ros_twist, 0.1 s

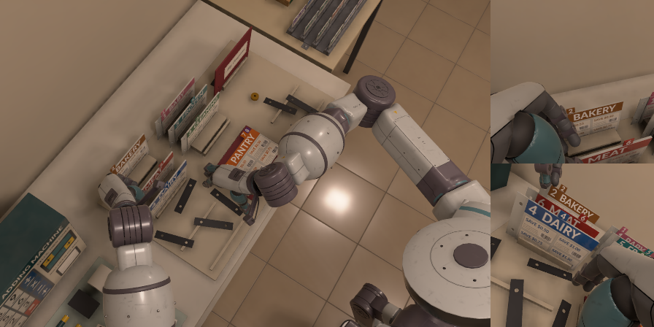R 683 69 72, 0 0 -100, 100 4 0, 118, tips 21 -12 152, 30 126 155, 6 128 154. L 844 243 162, -1 -46 -89, -99 -14 9, 16, tips 21 -40 153, 30 -76 155, 5 -77 155. Base. Camera 413 494 1386, 20 -37 -91, -76 -64 9

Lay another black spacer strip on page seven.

right_twist: {linear: {x: 0.000, y: 0.000, z: 0.000}, angular: {x: 0.00, y: 0.00, z: 0.00}}
right_gripper: {position: 0.116}
right_thumb: {thumb_x: -0.001, thumb_y: 0.026, thumb_z: 0.011}
right_index: {index_x: 0.000, index_y: -0.010, index_z: 0.001}
right_middle: {middle_x: 0.000, middle_y: -0.021, middle_z: 0.001}
left_twist: {linear: {x: 0.011, y: 0.004, z: -0.077}, angular: {x: 0.00, y: 0.00, z: 0.00}}
left_gripper: {position: 0.016}
left_thumb: {thumb_x: 0.000, thumb_y: 0.000, thumb_z: 0.000}
left_index: {index_x: 0.000, index_y: 0.000, index_z: 0.000}
left_middle: {middle_x: 0.000, middle_y: 0.000, middle_z: 0.000}
cmd_vel: {linear: {x: 0.000, y: 0.000}, angular: {z: 0.00}}
